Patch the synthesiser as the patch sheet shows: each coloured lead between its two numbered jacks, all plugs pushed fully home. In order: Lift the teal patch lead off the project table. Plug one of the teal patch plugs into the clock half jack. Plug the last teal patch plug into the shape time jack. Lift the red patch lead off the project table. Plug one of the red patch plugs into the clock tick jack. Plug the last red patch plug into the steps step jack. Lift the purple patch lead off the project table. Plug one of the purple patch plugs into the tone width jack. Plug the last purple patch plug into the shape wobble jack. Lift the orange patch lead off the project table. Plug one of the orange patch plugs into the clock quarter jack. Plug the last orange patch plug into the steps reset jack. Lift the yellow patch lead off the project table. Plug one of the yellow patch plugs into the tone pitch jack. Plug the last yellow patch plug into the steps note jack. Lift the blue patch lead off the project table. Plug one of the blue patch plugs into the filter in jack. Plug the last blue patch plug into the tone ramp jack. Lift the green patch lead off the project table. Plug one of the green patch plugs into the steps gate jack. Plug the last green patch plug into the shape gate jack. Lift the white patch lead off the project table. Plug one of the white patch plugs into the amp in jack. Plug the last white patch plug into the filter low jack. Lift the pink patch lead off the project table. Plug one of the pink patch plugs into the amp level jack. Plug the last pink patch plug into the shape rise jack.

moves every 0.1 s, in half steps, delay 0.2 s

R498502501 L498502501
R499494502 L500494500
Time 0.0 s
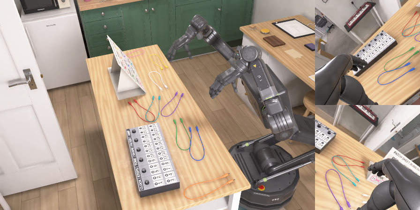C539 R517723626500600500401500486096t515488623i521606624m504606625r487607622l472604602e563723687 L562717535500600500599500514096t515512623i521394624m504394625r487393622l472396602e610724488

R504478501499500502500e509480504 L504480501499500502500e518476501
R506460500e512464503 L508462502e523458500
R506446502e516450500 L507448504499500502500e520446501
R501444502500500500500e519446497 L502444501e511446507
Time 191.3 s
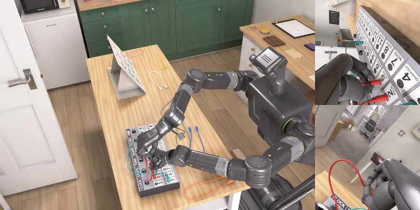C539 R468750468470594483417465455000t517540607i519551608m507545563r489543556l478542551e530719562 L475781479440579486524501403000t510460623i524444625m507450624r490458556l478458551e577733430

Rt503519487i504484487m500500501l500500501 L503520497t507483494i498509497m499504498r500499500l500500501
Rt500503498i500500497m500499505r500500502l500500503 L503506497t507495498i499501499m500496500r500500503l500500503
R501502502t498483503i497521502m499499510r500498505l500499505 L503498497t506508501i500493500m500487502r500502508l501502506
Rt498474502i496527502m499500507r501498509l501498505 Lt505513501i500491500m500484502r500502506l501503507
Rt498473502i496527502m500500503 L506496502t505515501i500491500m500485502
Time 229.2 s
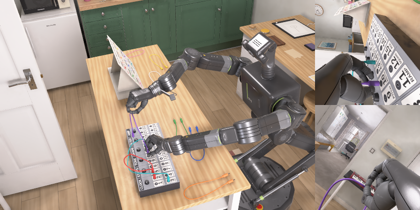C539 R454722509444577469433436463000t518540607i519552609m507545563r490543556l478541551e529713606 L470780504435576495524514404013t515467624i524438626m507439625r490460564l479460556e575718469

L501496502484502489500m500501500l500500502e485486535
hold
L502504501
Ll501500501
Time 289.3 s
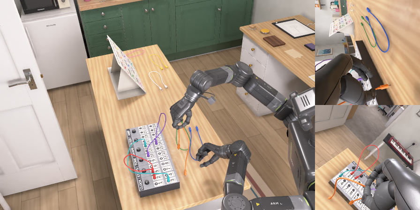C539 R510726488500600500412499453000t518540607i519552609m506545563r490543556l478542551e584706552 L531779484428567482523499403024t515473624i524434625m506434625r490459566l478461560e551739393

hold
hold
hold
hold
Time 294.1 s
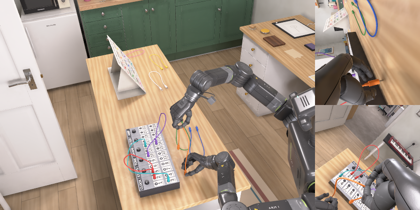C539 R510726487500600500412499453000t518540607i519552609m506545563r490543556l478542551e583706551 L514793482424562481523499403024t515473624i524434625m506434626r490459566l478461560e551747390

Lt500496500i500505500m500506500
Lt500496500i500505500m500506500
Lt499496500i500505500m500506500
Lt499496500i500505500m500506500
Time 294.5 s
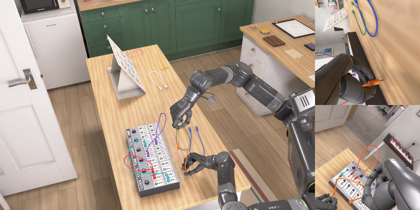C539 R510726487500600500412499453000t518540607i519552609m506545563r490543556l478542551e583706551 L514793482424562481523499403011t516467624i524440625m506442626r490459566l478461560e551747390

Lt500501500i500505500m500506500
Lt500497499i500501499m500502498
Lt501490497i499503498m499503497r500500499l501499498
Lt501483495i499504498m499504497r500500497
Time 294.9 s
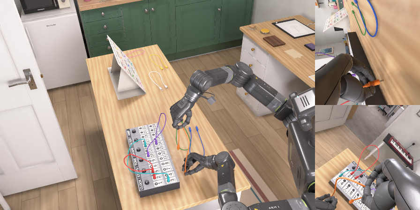C539 R510726487500600500412499453000t518540607i519552609m506545563r490543556l478542551e583706551 L514793482424562481523499403007t515468625i524444626m507446627r490459566l478461560e551747390

Lt501484495i499505498m499505497l501500497
Lt501487496i499507498m500506498r500500497l501500497
Lt501488496m500507497r500500497
Ll500500498
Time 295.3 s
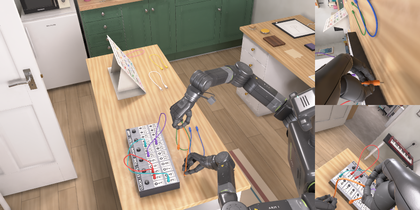C539 R510726487500600500412499453000t518540607i519552609m506545563r490543556l478542551e583706551 L514793482424562481523499403003t515462624i524443625m506446625r490459563l479461557e551747390

Lt501487496i498508497r500500497l500500498
hold
R502496498 L502496498502500500500r500500497l500499498
R496478496499500506500 L502474496504500498500
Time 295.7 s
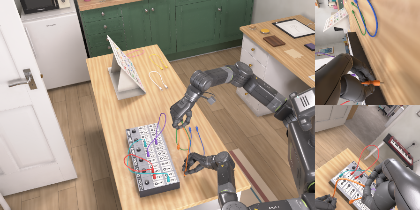C539 R510726487500600500412499453000t518540607i519552609m506545563r490543556l478542551e583706551 L514793482424562481523499403002t515463624i525443625m506447625r491460560l479461555e551747390

R489454495495500511500 L501448494507500493500
R481432492492500517500 L499424490513500490500m500507497r499499498l500499498
R473422489490498521500 L492412487517502488500e504452463
R458422487489498525500 L482414482519502488500e507452459
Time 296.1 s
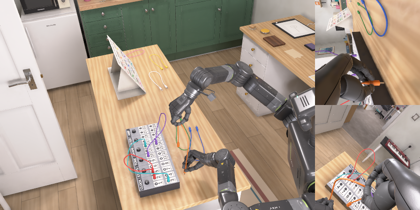C539 R507718487493600496412492453000t518540607i519552609m506545563r490543556l478542551e583704550 L514783481427566485523503403002t515463624i525443625m506447625r490459558l479460553e551743387

R444432484489500523500 L469428479517502488500
R425456480490500519500 L447454478515500488500t501486495i498508497r500498499l500499499
R413484480492500515500 L429480476511500491500
R405500479493500513500e459508424 L419496477509500493500
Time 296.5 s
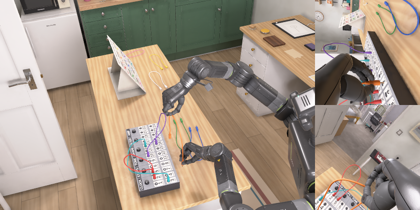C539 R495703483478597488415475454000t518540607i519552609m506545563r490543556l478542551e580702542 L508768478433574494523513404002t515463624i525444625m507448625r490458556l478459551e553735379

R413506482495500511500e465510422 L423504481508502497500
R444522486497500508500e474514453 L448520486506500497500
R471536493499502506500 L475536491
R492536499 L494538499
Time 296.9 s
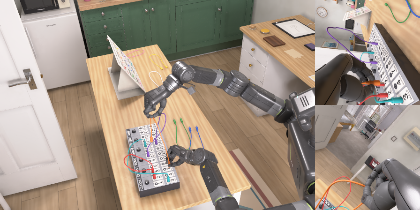C539 R478704480472595484417468454000t518540607i519552609m506545563r490543556l478542551e574703530 L493769474435576498523517404002t515463624i525444625m507448625r490457556l478458551e553737377

R502526502 L500526500
R504514500 L502514500
R504506500
hold
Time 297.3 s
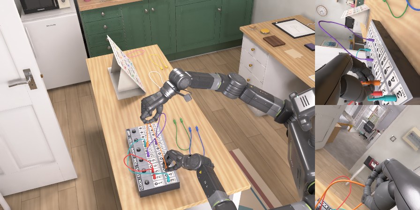C539 R476710479470594484417466455000t518540607i519552609m506545563r490543556l478542551e572707531 L491775473436577498524517404002t515463624i525444625m507448625r490457556l478458550e553741377

hold
hold
hold
hold
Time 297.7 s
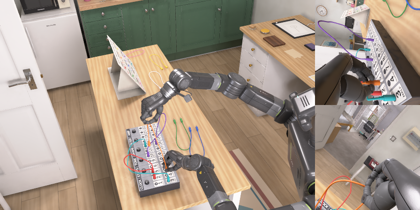C539 R476711479470594484417466455000t518540607i519552609m506545563r490543556l478542551e572707531 L491775473436577498524518404002t515463624i525444625m507448625r490457556l478458550e553741377

hold
hold
hold
hold
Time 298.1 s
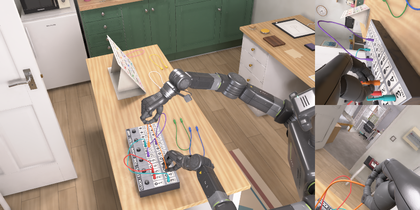C539 R476711479470594484417466455000t518540607i519552609m506545563r490543556l478542551e572707531 L491775473436577498524518404002t515463624i525444625m507448625r490457556l478458550e553741377

hold
hold
hold
hold
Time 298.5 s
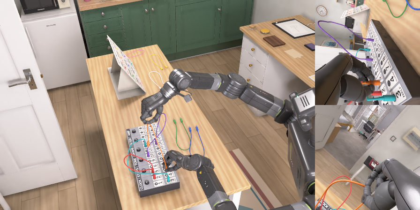C539 R476711479470594484417466455000t518540607i519552609m506545563r490543556l478542551e572707531 L491775473436577498524518404002t515463624i525444625m507448625r490457556l478458550e553741377

hold
hold
hold
R504502500 L502502500
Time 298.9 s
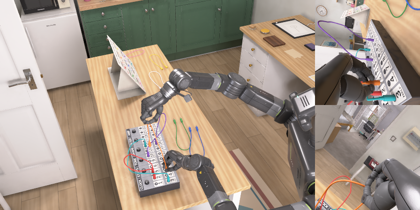C539 R476711479470594484417466455000t518540607i519552609m506545563r490543556l478542551e572707531 L491775473436577498524518404002t515463624i525444625m507448625r490457556l478458550e553741377

R504508500 L504504500500502502500
R504512500 L504506500498502504500
R502514500 L504508500498500504500
R504512500 L502508500
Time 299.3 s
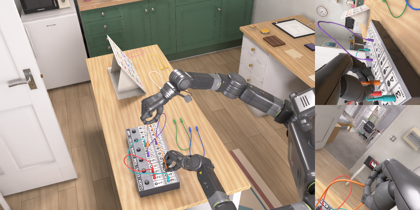C539 R476711479470594484417466455000t518540607i519552609m506545563r490543556l478542551e572707532 L492776473435576499523518404002t515463624i525444625m507448625r490457556l478458550e553741377

R504514500 L502510500498500502500
R504512500 L502512498
R502512500 L504512500
R502512500 L502512500
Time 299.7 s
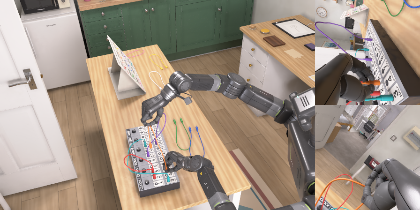C539 R476714479470594484417466455000t518540607i519552609m506545563r490543556l478542551e572709534 L492777473434575497522517404002t515463624i525444625m507448625r490457556l478458550e553743377

R504512500 L502512500
R504512500 L502512500
R504512498 L504512500
R502510498 L502512500
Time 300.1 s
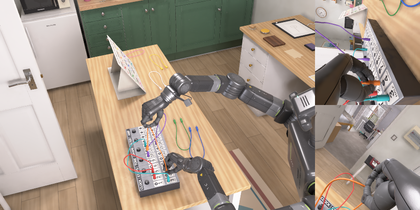C539 R476716479470594484417466455000t518540607i519552609m506545563r490543556l478542551e572710535 L492779473434575497522517404002t515463624i525444625m507448625r490457556l478458550e553744377

R502506500 L502512498
hold
hold
hold
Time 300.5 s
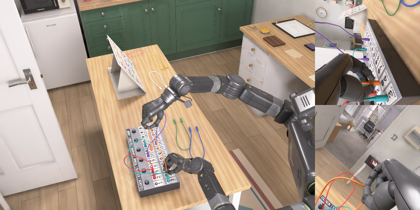C539 R476718479470594484417466455000t518540607i519552609m506545563r490543556l478542551e572711535 L492780473433574498522517404002t515463624i525444625m507448625r490457556l478458550e553745377

hold
hold
hold
hold
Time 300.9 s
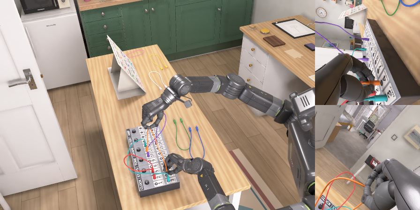C539 R476718479470594484417466455000t518540607i519552609m506545563r490543556l478542551e572711535 L492780473433574498522517404002t515463624i525444625m507448625r490457556l478458550e553745377

hold
hold
hold
hold
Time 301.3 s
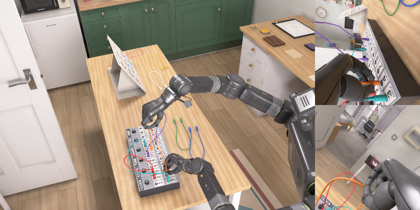C539 R476718479470594484417466455000t518540607i519552609m506545563r490543556l478542551e572711535 L492780473433574498522517404002t515463624i525444625m507448625r490457556l478458550e553745377

hold
hold
hold
hold
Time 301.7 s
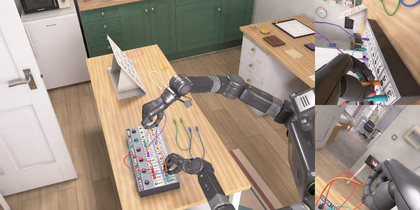C539 R476718479470594484417466455000t518540607i519552609m506545563r490543556l478542551e572711535 L492780473433574498522517404002t515463624i525444625m507448625r490457556l478458550e553745377

hold
hold
L502504500t501487496i498508498m499506497l500500501
L502502500t501493498i498503499m499501499r500500503l501501503
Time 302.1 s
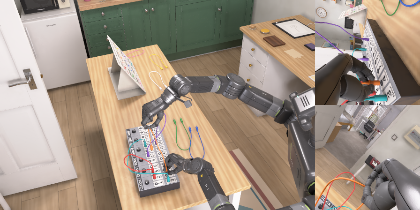C539 R476718479470594484417466455000t518540607i519552609m506545563r490543556l478542551e572711535 L492780473433574498522517404002t515463624i525444625m507448625r490457556l478458550e553745377

L502500500496500496500t500501500i499498500m500494500r500503505l501503507
L500496502491500493500t500505500i500495499m500491500r500501507l501503506
L496492504483500488500i500496499m500491500r500501504l500501505
L497486506476500485500t500505500i500496499r500500502l500500503
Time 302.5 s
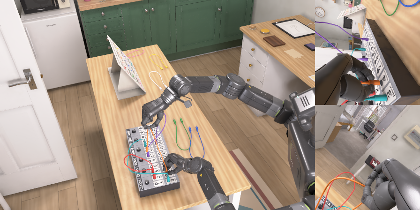C539 R476718479470594484417466455000t518540607i519552609m506545563r490543556l478542551e572711535 L492780473435576496523515404006t515464624i524441626m506445625r490459559l479460555e553744377

L499488506481500488500t500502500i500499500m500498500r500500502e496456537
hold
Li500501501m500501500r500500502
hold
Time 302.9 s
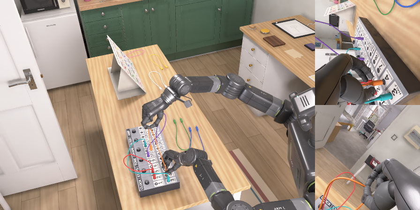C539 R476718479470594484417466455000t518540607i519552609m506545563r490543556l478542551e572711535 L491778474442580486523500403016t515469624i524438625m506437625r490459563l478461559e552736384

Lt500499500r500501501
Lr500501501
hold
Lr500500501
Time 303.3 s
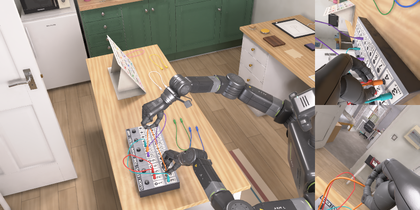C539 R476718479470594484417466455000t518540607i519552609m506545563r490543556l478542551e572711535 L491778474442580486523500403015t515468624i524439626m506438625r490459565l478461559e552735384

hold
hold
hold
hold
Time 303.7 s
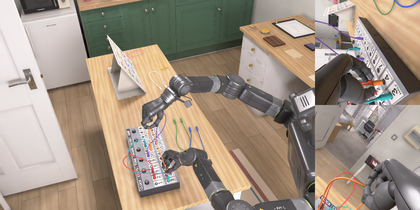C539 R476718479470594484417466455000t518540607i519552609m506545563r490543556l478542551e572711535 L491778474442580486523500403014t515468624i524439626m506438625r490460566l478461559e552735384

hold
hold
hold
Lt500496500i500506500m500505500
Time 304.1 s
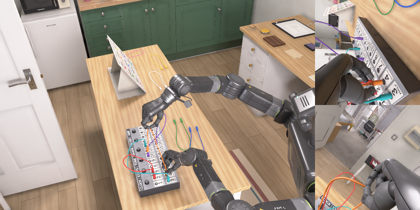C539 R476718479470594484417466455000t518540607i519552609m506545563r490543556l478542551e572711535 L491778474442580486523500403014t515468624i524439626m506438625r490460566l478461559e552735384

hold
Lt500496500i500506499m500505500
Lt500496500i500507499m500505500
Lt500501500i499502499m500505500
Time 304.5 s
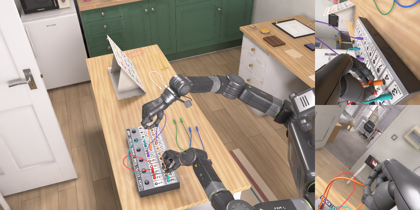C539 R476718479470594484417466455000t518540607i519552609m506545563r490543556l478542551e572711535 L491778474442580486523500403007t515465624i524443626m506442625r490460566l478461559e552735384

Li499501500m500505500
L502502498m500505500
Lm500505500
Lt500499500i500501500m500503500
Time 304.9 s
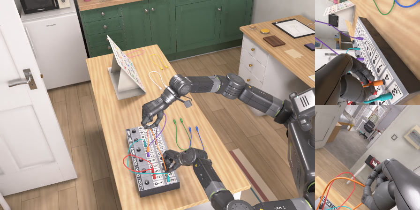C539 R476718479470594484417466455000t518540607i519552609m506545563r490543556l478542551e572711535 L491778474442580486523500403005t515466625i524445626m506448625r490460566l478461559e552735384

Lt501490497i499505498m500503497r500500499
L502502498t502482495i498509497m499505496r500500497l501500497
L504504496i498509497m499506496
L504508496r500500497
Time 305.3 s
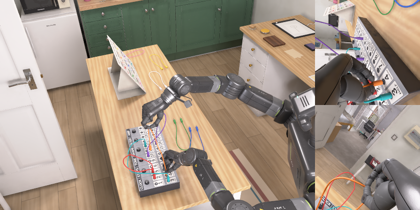C539 R476718479470594484417466455000t518540607i519552609m506545563r490543556l478542551e572711535 L491778474442580486523500403001t515465624i524445626m506451625r490460566l478461559e552736384

L504512496t502485494i498510496r500500497l501500498
L502518496500498500500t502482493i498512495m499507496l500500498
L501522494t503480492i497513495m499508496r500500497l500500498
L501526494t503479492r500500497l500500498
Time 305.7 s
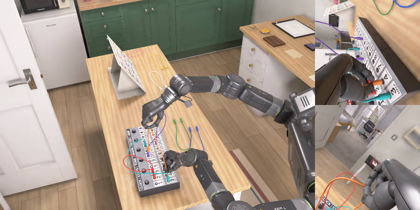C539 R476717479470594484417466455000t518540607i519552609m506545563r490543556l478542551e572711535 L491779474441580486524501403000t514462624i524445626m506452624r490460561l479461555e552736384

L501530494l500499498
L499534494r500499497l500499498
L497536494
L499532494
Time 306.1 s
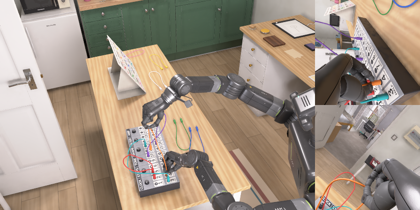C539 R476718479470594484417466455000t518540607i519552609m506545563r490543556l478542551e572711535 L492781474441580487524502403000t512461623i524445626m504453624r490460558l479460553e552738383

L499530494m501507496r499499499l500499499
hold
hold
Lr500498499
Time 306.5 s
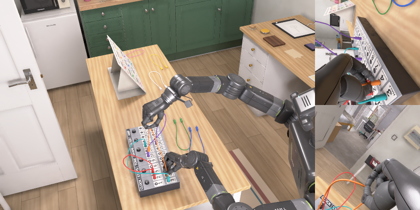C539 R476718479470594484417466455000t518540607i519552609m506545563r490543556l478542551e572711535 L491781474441579487524502403000t511461623i524445626m506453624r490458557l478459552e552738384

hold
hold
hold
hold
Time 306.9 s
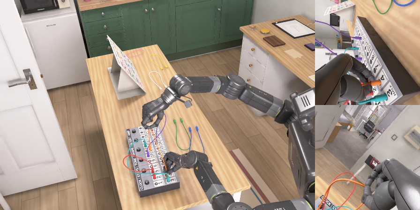C539 R476718479470594484417466455000t518540607i519552609m506545563r490543556l478542551e572711535 L491781474441579487524502403000t510461623i524445626m507453624r490457556l478459551e552738384

hold
hold
L503514494
L503502494t506487495i498509496m499502498r500501502l500500501
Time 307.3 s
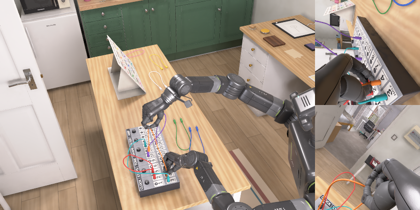C539 R476718479470594484417466455000t518540607i519552609m506545563r490543556l478542551e572711535 L491781474441579487524502403000t510461623i524445626m507453624r490457556l478459551e552738384

L501500494t505500499i500498499m500492500r500504504l500501503
L503500494t504510501i501489500m501484501r500502508l501502507
L508492497t504513501m501484501r500501505
L514482500t502514502i500492499m500483502r500500503
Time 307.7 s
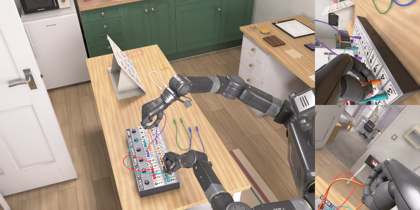C539 R476718479470594484417466455000t518540607i519552609m506545563r490543556l478542551e572711535 L491781473442580486524500403000t512461623i524441626m506450623r490459559l478459553e552738384

L523464503t500506501i499497499m499493501r500500502l500500502
L533454506t500501500i499500499r500500502e504466500
R508504501 L552448514i499501500m499501500r500500502l500500501e504460502
R514506502 L569452520498500502500m500501500r500500502e505460506
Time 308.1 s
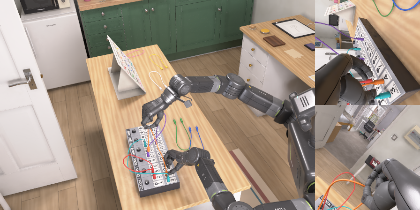C539 R476717479470594484417466455000t518540607i519552609m506545563r490543556l478542551e572711535 L494776473442580486524500403027t515474625i524433625m507432625r490460564l479461559e552735383

R523512505502500496500 L582470527498500504500m500501500
R529510505 L590486534499500506500
R531514505504500496500 L595502535497500506500
R531514507504500496500 L595504535497500506500
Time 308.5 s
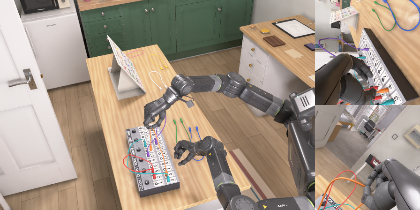C539 R479719480472595485417468455000t518540607i519552609m506545563r490543556l478542551e573711538 L508767478440579485524500403024t515473624i523434625m506433625r490460566l479461559e553728384

R531512507503500494500 L593504536497500506500e501480546
R533510506501500494500 L591504536499500506500
R537508506503498494500 L587508538497500508500
R543510507503500494500e519494524 L577518541497500506500
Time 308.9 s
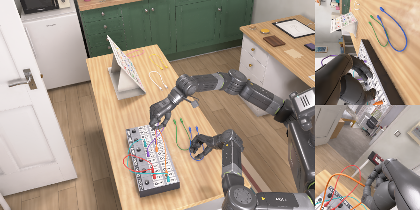C539 R485721481475596487416472454000t518540607i519552609m506545563r490543556l478542551e576711543 L527767487436575484524500403024t515473624i523434625m506434625r490460566l479461559e552726392

R555508510505500491500e528486529 L549528543497500508500
R570508512505500489500 L519538540497500510500
R574510514505500489500 L502542534497500508500
R570518512505500489500 L497538529497500506500e502528536
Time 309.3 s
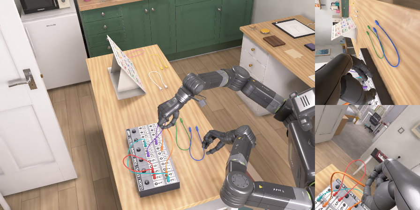C539 R497723485481598490414478453000t518540607i519552609m506545563r490543556l478542551e581709551 L540772497431570482524499403024t515473624i523434625m506434625r490460566l479461559e553726408

R563526509505500489500 L496526519498500504500e501532522
R557534508505498489500 L497516510e497530506
R551540508505498491500 L498508504e498524504
R547544509505500491500 L500508504e498524502
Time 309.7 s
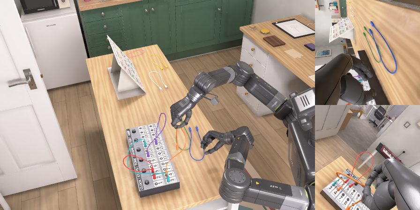C539 R511728488487599493413485453000t518540607i519552609m506545563r490543556l478542551e587709558 L539778501429568481524498403024t515473624i523434625m506434625r490460566l479461559e553732414

R543548507503500494500 L498506504e498524500
R535552504503500492500 L496506502e498524498
R520556502505500491500 L492504499e497522494
R508554499505500491500 L487502495e497518492
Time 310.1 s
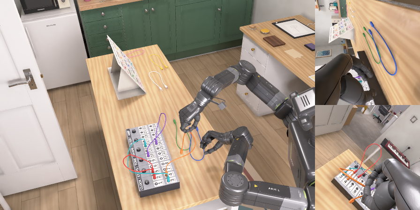C539 R519736490491599495413490452000t518540607i519552609m506545563r490543556l478542551e590711563 L538779502429568481524498403024t515473624i523434625m506434625r490460566l479461559e553736414

R502558496505500491500 L485504494e497520490
R498556496503500492500 L485502494e497518490
R491548495503500494500 L479500492
R483540494 L471500491
